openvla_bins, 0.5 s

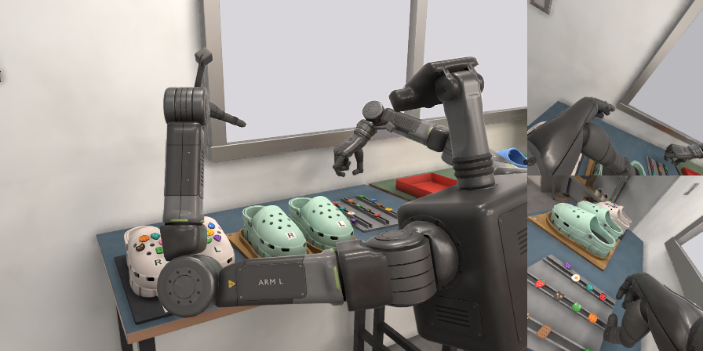R 275 5 1438, 1 96 27, -92 11 -38, 16, tips 17 25 106, 17 69 107, 6 44 74, -10 40 66, -22 39 59. L -95 -123 995, 59 16 79, 77 18 -61, 96, tips 15 12 123, 21 -106 124, 4 -106 125, -13 -107 122, -28 -104 102. Base. Camera 509, -3 -96 -27

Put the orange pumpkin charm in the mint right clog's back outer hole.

131 171 140 128 130 128 43 128 126 129 128 130 129 128 128 128 128 128 129 129 128 128 128 128 128 128 128 128 255 128 128 128 128 128 128 128 128 128 128 128 128 128 128 128 128 128 128
